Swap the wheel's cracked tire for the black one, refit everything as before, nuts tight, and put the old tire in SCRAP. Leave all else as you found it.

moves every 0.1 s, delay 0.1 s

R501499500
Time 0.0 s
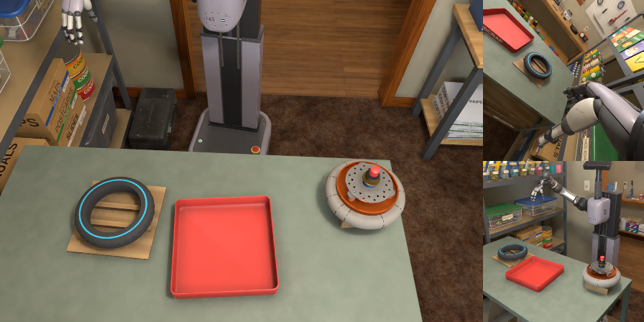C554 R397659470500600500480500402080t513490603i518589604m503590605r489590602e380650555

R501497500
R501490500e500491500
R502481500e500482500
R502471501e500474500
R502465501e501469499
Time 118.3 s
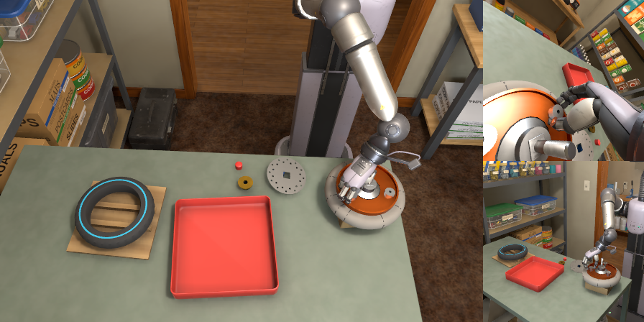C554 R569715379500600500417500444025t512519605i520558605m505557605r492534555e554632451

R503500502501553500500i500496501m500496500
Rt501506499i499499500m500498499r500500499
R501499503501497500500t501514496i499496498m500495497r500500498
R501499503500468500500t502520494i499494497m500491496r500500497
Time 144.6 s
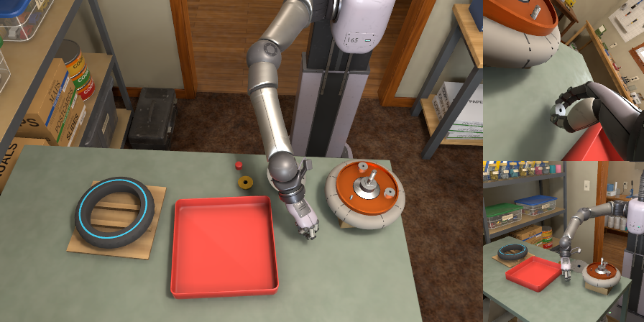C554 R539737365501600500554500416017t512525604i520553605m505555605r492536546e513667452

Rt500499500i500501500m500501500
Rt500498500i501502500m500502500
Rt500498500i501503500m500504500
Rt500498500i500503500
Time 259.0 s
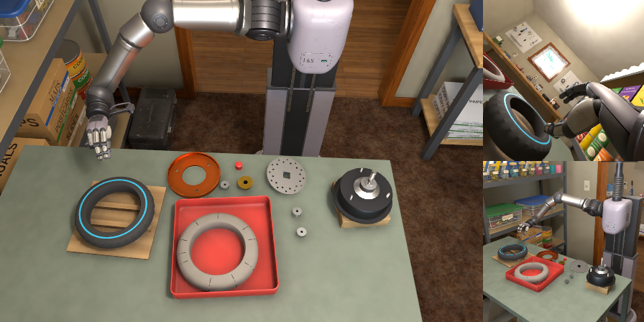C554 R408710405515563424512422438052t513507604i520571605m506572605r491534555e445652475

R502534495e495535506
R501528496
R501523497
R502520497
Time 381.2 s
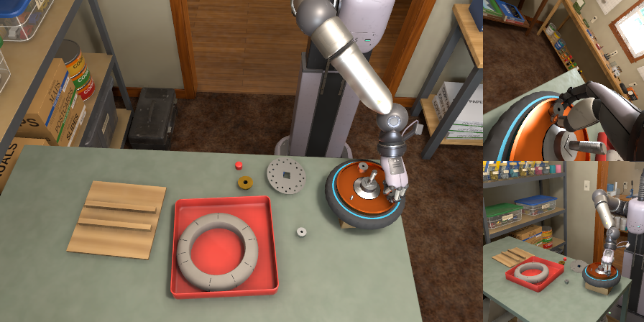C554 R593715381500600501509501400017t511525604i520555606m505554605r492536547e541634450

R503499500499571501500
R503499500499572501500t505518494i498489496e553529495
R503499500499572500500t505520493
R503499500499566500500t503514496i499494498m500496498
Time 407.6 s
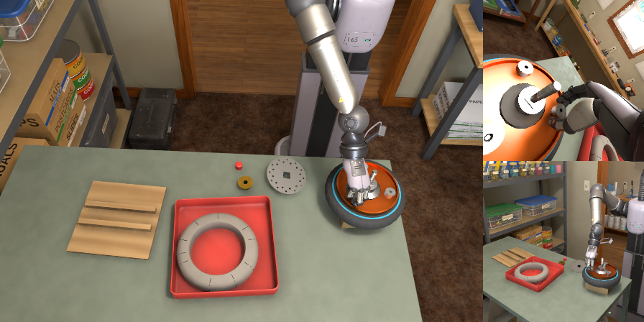C554 R570715380500600502525502403028t512518605i520559605m505559605r492533555e532629455

R496498499499447499500
R496498500499443499500
R498498500499439499500t500506500i500495500m500496501r500500501
R500498500499435499500
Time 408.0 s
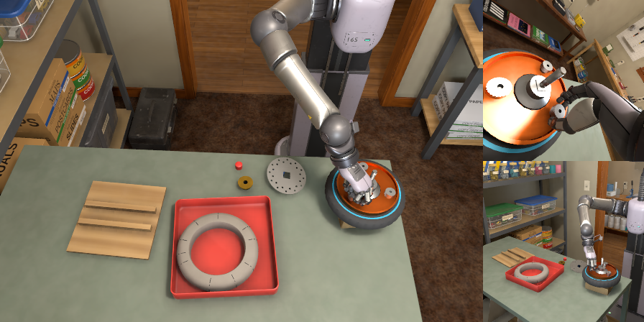C554 R570715379499600502573502431028t512518605i520559605m505559605r492534555e514649453

R501499500499438498500t500506500i500495500m500495500
R502499502499453498500t500501499i499498499m500499499
R502499503499472498500t501507498i499496499m500497499r500500499
R501499503499487499500t501515495i499493498m500495498r500500497
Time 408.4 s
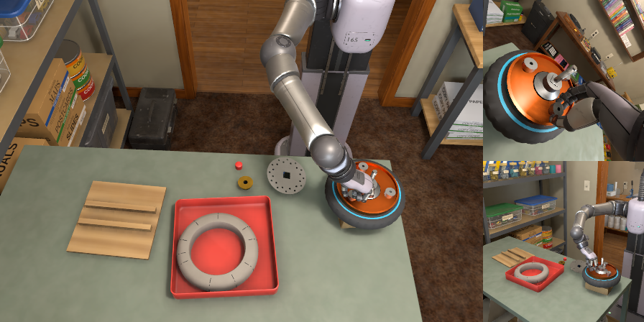C554 R569714379499600501599501489020t513523605i520556606m505555605r492534556e523661448

Rt501514496
Rt501514496i499492498m500494498r500500497
Rt502515496i499491498r500500498
Rt502517494i498491497m500492497r500500498
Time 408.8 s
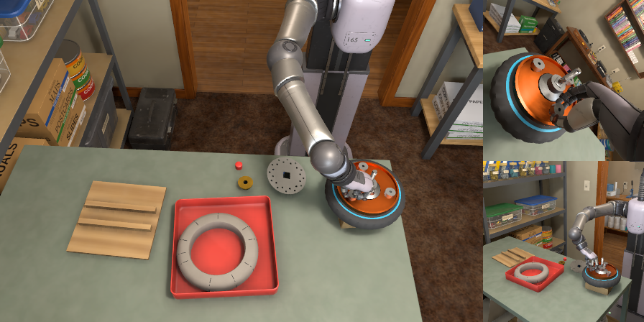C554 R569715379501600500600499500018t512524604i520555605m505555605r492534553e526662447

Rt502519494i498491497r500500498
R501498501500506501500r500500498
R501498501500526501500t502515496i499492498m500494498r500500498e472492512
R501499501500546501500t502513496i499494498m500495498r500500498
R501499502499559500500r500501498
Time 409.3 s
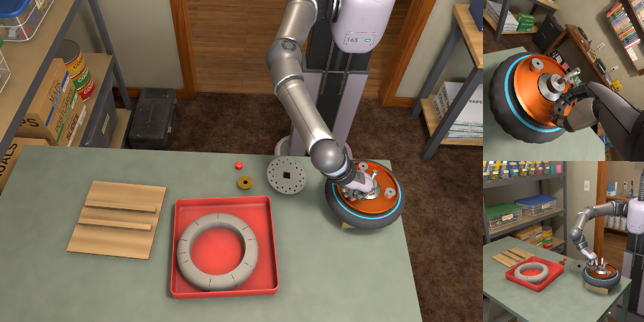C554 R569715379499600500600501493018t512524604i520555605m505554605r492534550e524662447

R501498502499561499500i499493498
R502499502499559498500t502515496i499492498m499494498
R504499502499556498500t502516494i499491497m499493497r500501499
R504499502499554498500t502518494i498490498m500492497
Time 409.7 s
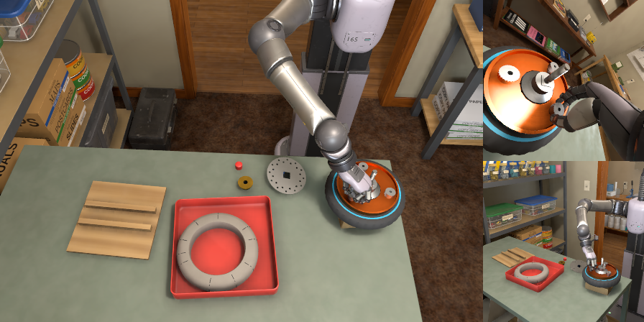C554 R569715379498600500576502435018t512525604i520555605m505555605r492535548e514650453

R503499502500552499500t503517495i498492498m500493498
R501498501500552499500t504519494m500492497r500501500e583442506
R501498501500557500500t506519494
R500498500499565500500i499492498e590477506
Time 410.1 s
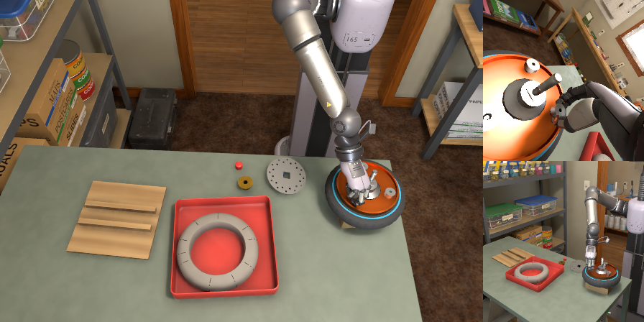C554 R570715379500600501529501404017t510525604i520554605m505555605r492536547e531629455

R501498500499572501500i499491497
R501498500498576501500
R502499499498577501500t502515495i498491497m500493497e547527490
R503499499499577501500t501518494e529542482
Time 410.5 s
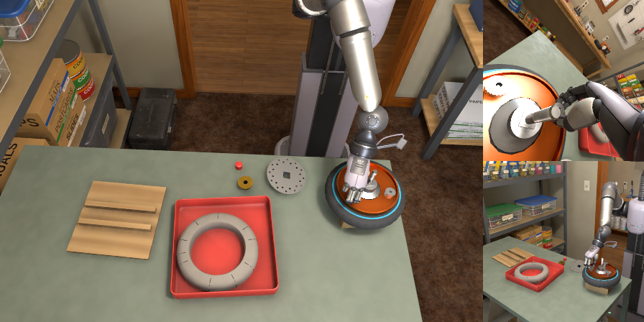C554 R569715379500600501458501409017t513525604i521555605m505554605r492536547e556624456

R503499500500573500500t502520493
R502499501500567500500
R502499501500560500500t503516495i499494498m500495498
R502499502500545500500t501506498i500498499m500498499
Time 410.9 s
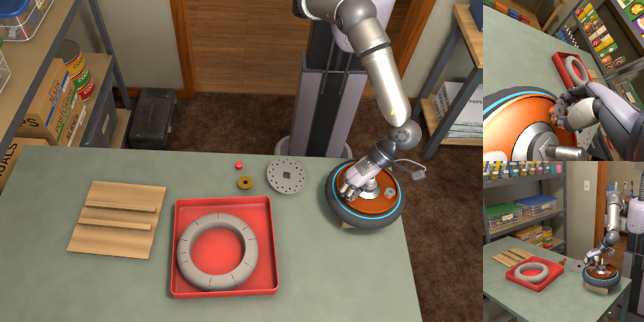C554 R569715379500600500406500467017t511524604i520554605m505554605r492536547e565638450

Rt501499500i500501500m500501500
R501499502501499499500t501498500i500502500m500501500e497499499
R502499502501475499500t501497500i500503500m500503500e491469506
R502499502501456499500t501497500i500503500
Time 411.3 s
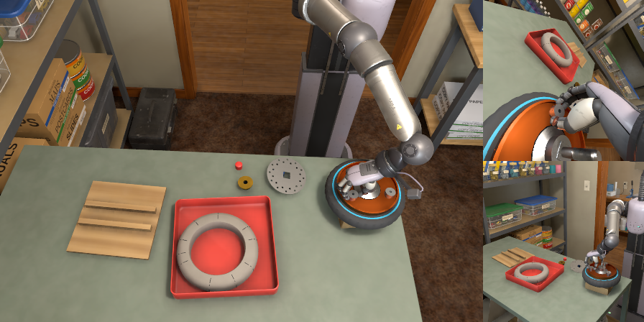C554 R569714379499600499400499502021t510521604i520555605m505556605r492536547e568650447

R501499503500442500500t501498500
R501499504500433500500m500501500r500499502e475446519
R502499505501427500500t501500500i500501500m500501500r500499504e467453518
R502500505501425500500t501500500r500499504e459464515
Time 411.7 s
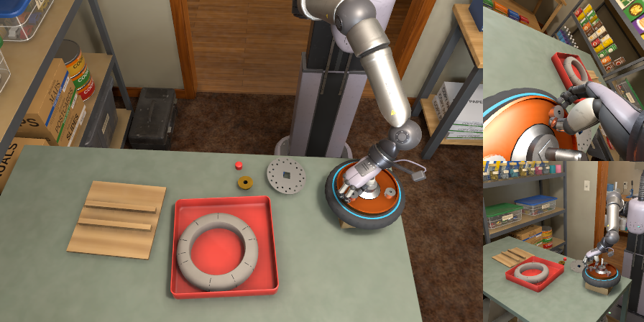C554 R569714378499600499413499450027t511519604i520558605m505558605r492536547e563634452

R502500504501424499500r500499503
R503501504501425499500
R503500503501432499500r500499502e426507500
R502500502500439499500i500501500r500499503
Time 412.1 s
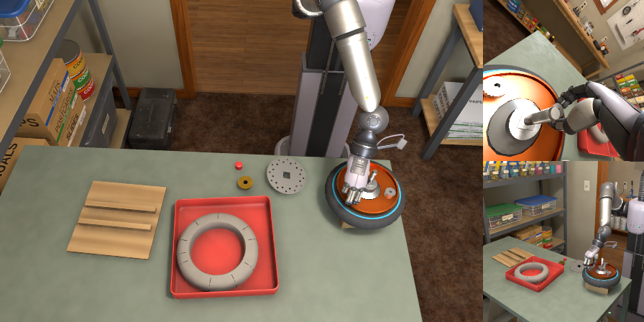C554 R569714379500600501477501403027t512519604i520559605m505559605r492534552e549624456

R500499500499446499500m500501500
R499499499499448499500m501500500
R498498499499449500500
R497498499499446500500
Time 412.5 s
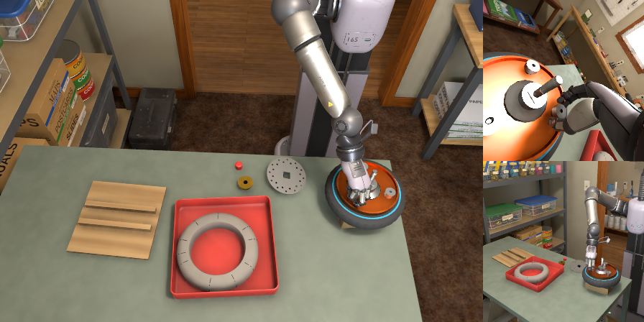C554 R570715380500600502540501408028t512519604i520560605m505560605r492533554e524634454

R497498500499444500500r500500501
R498498500499439499500t500505500i500497500m500495500
R500498500499434499500
R501499501499439498500t500505500i500496500m500495500
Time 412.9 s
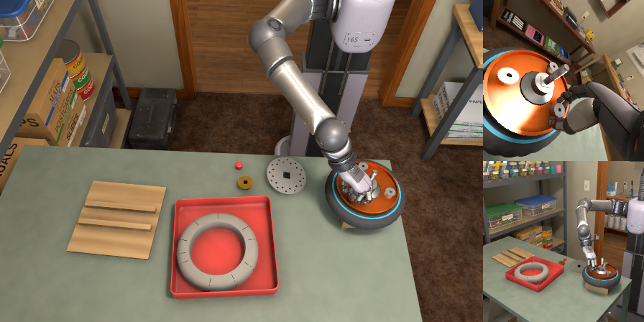C554 R569715379498600502584502445026t512519604i520559605m506558605r492533555e514653452

R502499502499455498500t500504500i500501500m500501500
R501499503499484498500t501503499i500499500m500498499
R501498503499519500500t501511497i499496499m499495498r500500498e479496509
R501499503500545500500t501512496i499494498m499493497
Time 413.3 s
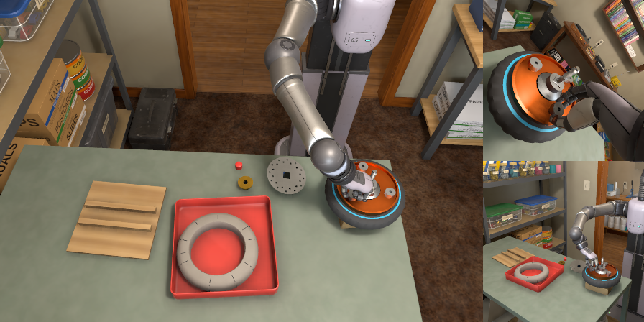C554 R569715379500600500600500495021t512523605i520558605m506556605r492533555e524662447

R501498503499558500500t501513496m500493497r500500497
R502498502499561499500i499494498m500493497
R503498502499559499500t503514496i499493499m500492497r500500498
R504498502499555499500t503516495m500491497r500500498
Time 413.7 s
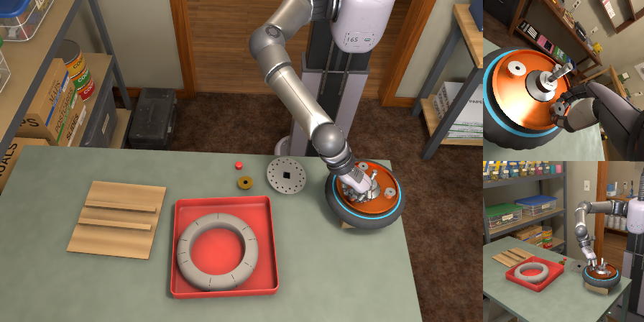C554 R569715379498600501584502445018t512525604i520556604m505555605r492534553e514654453

R503498502499553499500r500500498e551428505
R503499502499552499500t503518494i499493498m500490497r500500498
R501498502499553499500t505518494r500500498
R500498501499559500500
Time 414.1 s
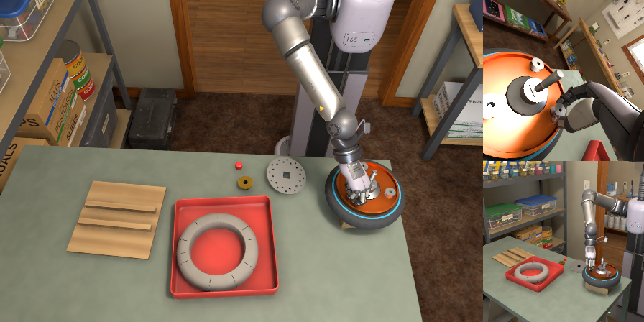C554 R570715379499600501539501408017t509525604i520555605m505555605r492534550e525633454

R500498500499566500500e587480506
R500497500499572501500t507517494i499493498m499488495r500501499
R501498500499576501500
R501498500499577501500e544530488
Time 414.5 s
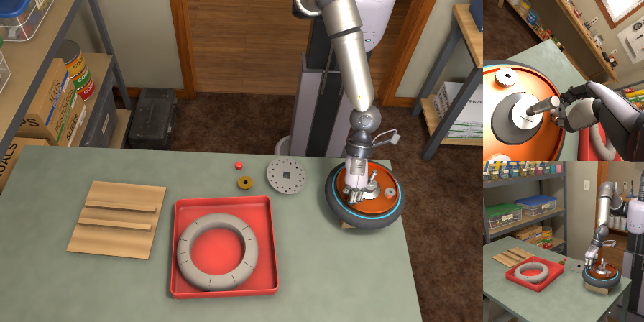C554 R569715379501600501474501404017t511525604i520555605m505555605r492534549e552624456

R503498500499577501500t503519494m500491497r500501499e528543481
R503498500500573501500
R502498500500568500500
R502499501500558500500t503513496i499496499m500495498
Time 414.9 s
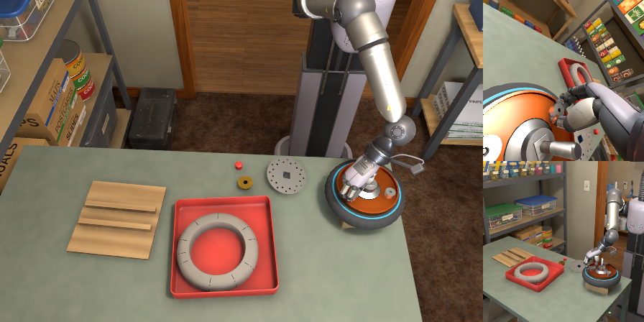C554 R569715379500600500411500454017t512524604i520554605m505553605r492535548e564634452

R502499502500541500500t502504499i500499500m500499499
R502499502501519500500t501499500i500502500m500501500
R501499501501492500500t502498500i500503500m500502500e495490502
R501499502501469500500t502497500i500504500m500503500
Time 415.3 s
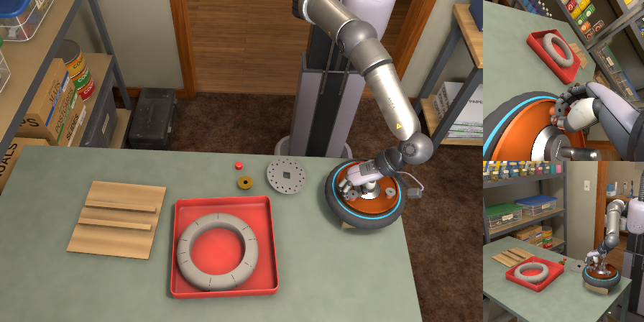C554 R569715379500600499400500503020t511523604i520555605m505555605r492535547e568650447

R501498502500452500500i500503500
R501499503500439500500t500498500i501500500e478443518
R502499504501431499500t500499500i500499500
R502499504501426499500
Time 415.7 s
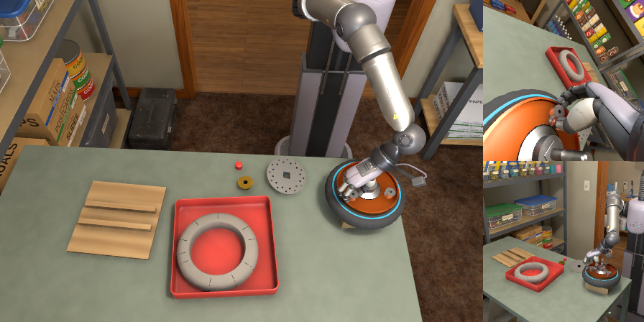C554 R569714378499600499407499462026t513519604i520558605m505558605r492535547e564637450

R502499504501424499500e458466515
R502500504501423499500e447479510
R502500504500427499500m500501500r500500501e435495504
R503500503500434499500i500501500r500499504e424513499
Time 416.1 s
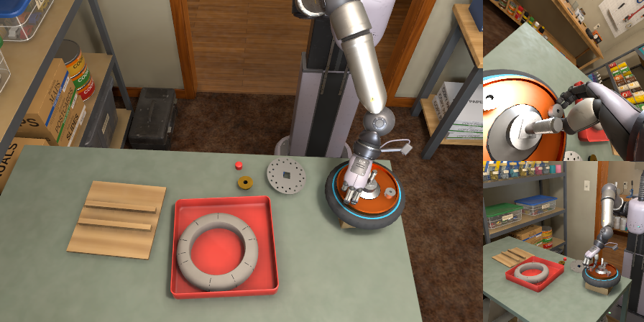C554 R569714379500600501464500407026t513519604i520557605m505558605r492535547e552625455

R502500502499442499500r500499505
R500500500499447500500r500499504
R499499499499449500500
R498498499499449500500i500501500
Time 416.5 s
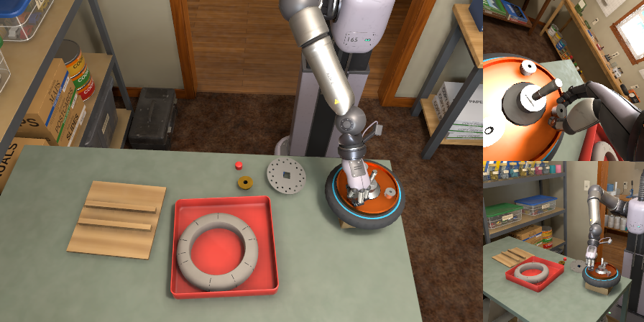C554 R570715380500600501530501405027t513519604i520558605m505559605r492534552e528631454

R497498500499447500500r500500502
R497498500499444499500t500501501i500500501m500498500r500500503
R498498500499439499500t500505501i500497501m500495500
R500498500499433499500t500505500i500496500m500495500
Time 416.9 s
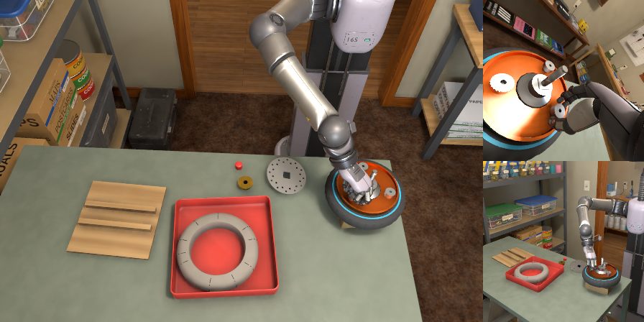C554 R569715379499600501576502435027t513519604i520559605m505559605r492534554e514650453

R502499501499441498500i500496500m500498500
R502499503499459498500t500505498i500497499m500498499
R501499504499478498500t501512496i499494498m500495497r500500498
R501498503t501517495i499492498m500493497
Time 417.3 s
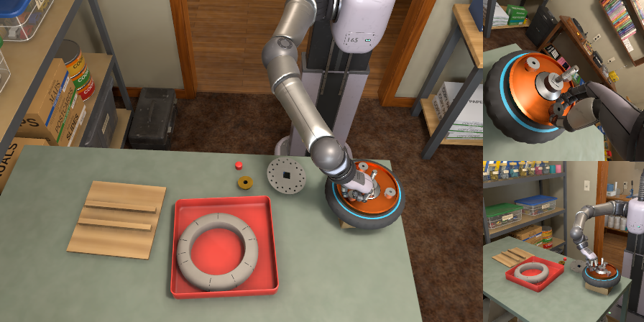C554 R569715379500600501600500492020t513523605i520556606m505555605r492534555e523662447

Rt501512497i499495499m500495498r500500497
R502498502500499501500t501513496i499494498m500494497
Rt502515495i499493498m500493497r500500498
Rt502517494i499492498m500492497r500500498
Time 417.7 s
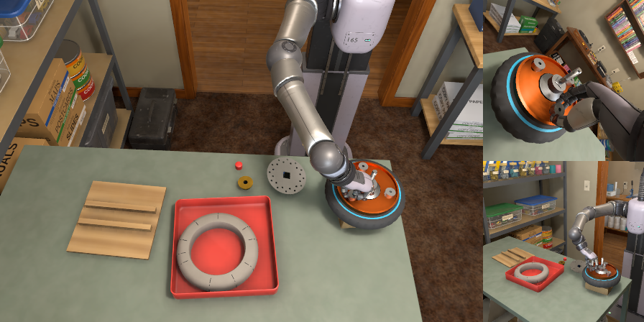C554 R569715379501600500600499500018t513525604i520555605m505555605r492534553e525663447

Ri499492498r500500498
R501498501500514501500r500500498e484498507
R501498501500535501500r500500498
R501498502499553501500
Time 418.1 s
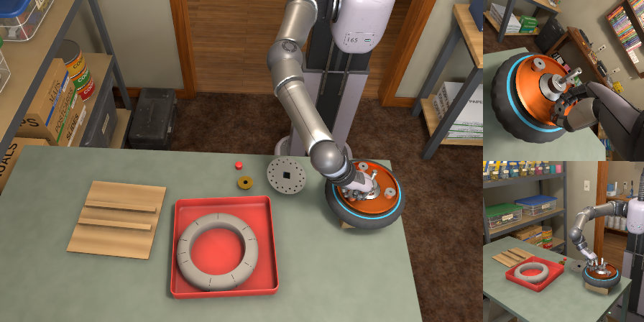C554 R569715379500600500600500498017t513525604i520555605m505555605r492534550e525662447

R501498502499560500500t501514496i499494498m500494498r500501498
R502498502499561499500t501512496
R503499502499558498500t501514496i499493498
R503499502499555498500t502516495i499492498m500492497r499501499
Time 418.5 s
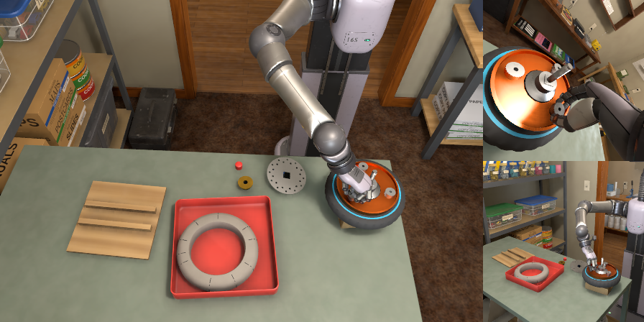C554 R569715379498600500582502443017t513525604i520555605m505555605r492535548e514653453

R503499502499552498500t502517494
R502499502500552499500t504518494e573436504
R501498501500553499500
R500498501500560500500
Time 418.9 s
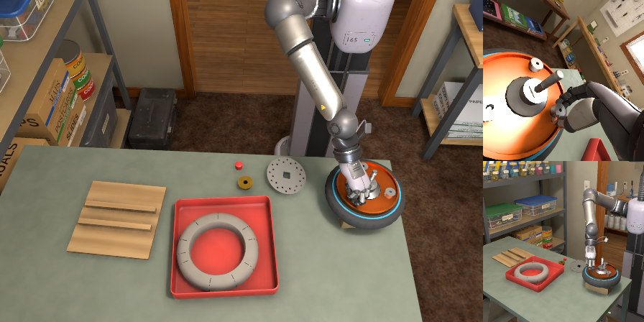C554 R570715379500600501537501407017t510525604i520554605m505555605r491536547e527632454

R500498500499567501500
R501498500498573501500e574501501
R501498500498576501500
R501498499499577501500t503515495i498493498e541532487
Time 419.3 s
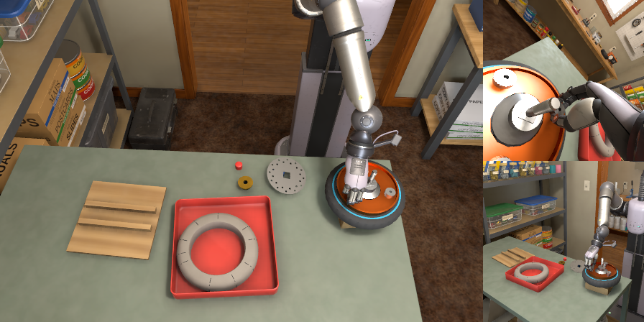C554 R569715379500600501470501404017t512525604i521555605m505555605r491536547e553624456

R502498500499576500500t503517494i498492497e525544480
R502499500500572500500
R501499501500566500500i499494498
R502498502501555500500t502511497i499497499m500496498
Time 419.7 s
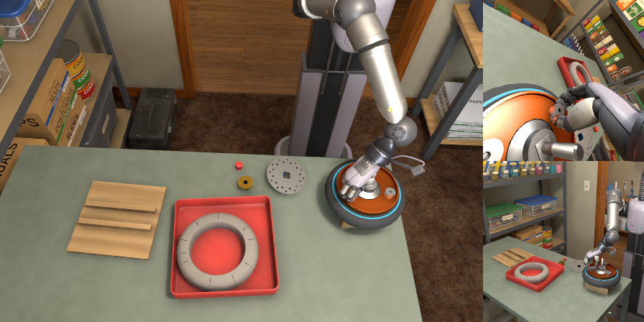C554 R569715379500600499410500456017t512524604i520554605m505554605r491536547e564635451

R502498502501537500500t501501500i500500501m500499500
R501499502501513500500t501499500i500501500m500501500
R501499502500486500500t501497500i500502500m500502500e493482503
R501499502500464500500t501497500i500503500m500503500
